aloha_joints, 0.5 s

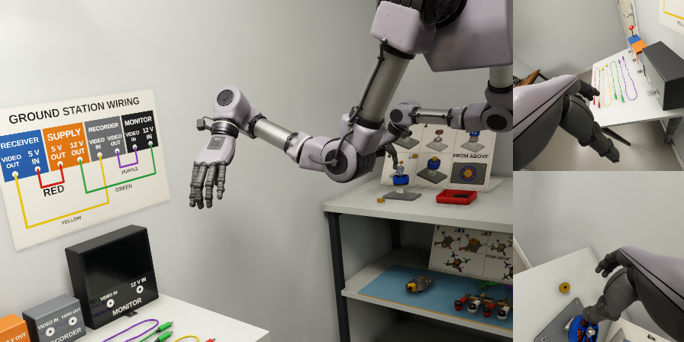R joints 3 29 93 29 -56 -24, 508 -456 130, 9 -24 -97, 94 35 0, 69, tips 14 5 124, 24 88 125, 5 89 125, -11 40 65, -27 38 58. L joints 24 1 89 -40 -115 93, 485 385 254, 9 3 -100, 33 -95 0, 96, tips 15 12 123, 26 -105 124, 5 -106 125, -16 -106 122, -40 -102 103. Torso joints 805. Base. Camera -362 1111 516, 68 -71 -19, -74 -67 -12
[0.417, 0.013, 1.556, -0.706, -2.010, 1.631, 1.00, 0.015, 0.012, 0.123, 0.026, -0.105, 0.124, 0.005, -0.106, 0.125, -0.016, -0.106, 0.122, -0.040, -0.102, 0.103, 0.051, 0.507, 1.623, 0.511, -0.978, -0.422, 0.72, 0.014, 0.005, 0.124, 0.024, 0.088, 0.125, 0.005, 0.089, 0.125, -0.011, 0.040, 0.065, -0.027, 0.038, 0.058, 0.805, 0.000, 0.000, 0.000]

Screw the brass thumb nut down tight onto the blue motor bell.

[0.417, 0.013, 1.556, -0.705, -2.010, 1.631, 1.00, 0.015, 0.012, 0.123, 0.026, -0.105, 0.124, 0.005, -0.106, 0.125, -0.016, -0.106, 0.122, -0.040, -0.102, 0.103, 0.195, 0.464, 1.272, 0.809, -0.933, -0.614, 0.72, 0.015, 0.005, 0.124, 0.025, 0.088, 0.125, 0.005, 0.089, 0.125, -0.011, 0.040, 0.066, -0.027, 0.038, 0.059, 0.805, 0.000, 0.000, 0.000]
